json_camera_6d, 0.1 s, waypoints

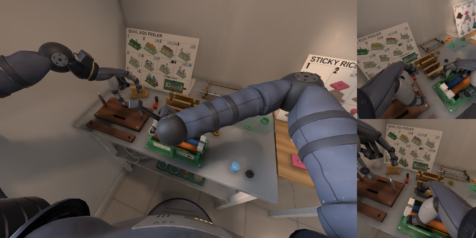R -83 15 515, -48 39 79, 35 -74 58, 64, tips 15 7 124, 24 86 125, 6 86 125, -10 40 65, -21 39 57. L -179 -89 508, 37 72 59, -51 68 -52, 64, tips 15 -7 124, 24 -86 125, 7 -86 126, -10 -40 66, -22 -39 59. Base. Head 6 52. Camera 540, 0 -61 -79
{"right": {"position": [-0.083, 0.015, 0.515], "rotation": [-0.806, -0.550, -0.220, 0.348, -0.740, 0.576], "gripper": 0.064, "thumb": [0.015, 0.007, 0.124], "index": [0.024, 0.086, 0.125], "middle": [0.006, 0.086, 0.125], "ring": [-0.010, 0.040, 0.065], "little": [-0.021, 0.039, 0.057]}, "left": {"position": [-0.179, -0.089, 0.508], "rotation": [0.776, 0.110, -0.621, -0.514, 0.682, -0.521], "gripper": 0.064, "thumb": [0.015, -0.007, 0.124], "index": [0.024, -0.086, 0.125], "middle": [0.007, -0.086, 0.126], "ring": [-0.010, -0.040, 0.066], "little": [-0.022, -0.039, 0.059]}, "base": [0.000, 0.000, 0.000], "head": [0.109, 0.913]}

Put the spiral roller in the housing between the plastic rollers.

{"right": {"position": [-0.082, 0.007, 0.501], "rotation": [-0.810, -0.548, -0.209, 0.356, -0.742, 0.568], "gripper": 0.065, "thumb": [0.015, 0.007, 0.124], "index": [0.024, 0.086, 0.125], "middle": [0.006, 0.086, 0.125], "ring": [-0.010, 0.040, 0.066], "little": [-0.021, 0.039, 0.059]}, "left": {"position": [-0.179, -0.088, 0.508], "rotation": [0.776, 0.110, -0.621, -0.514, 0.682, -0.521], "gripper": 0.065, "thumb": [0.015, -0.007, 0.124], "index": [0.023, -0.086, 0.126], "middle": [0.007, -0.087, 0.126], "ring": [-0.010, -0.041, 0.065], "little": [-0.021, -0.040, 0.059]}, "base": [0.000, 0.000, 0.000], "head": [0.121, 0.914]}
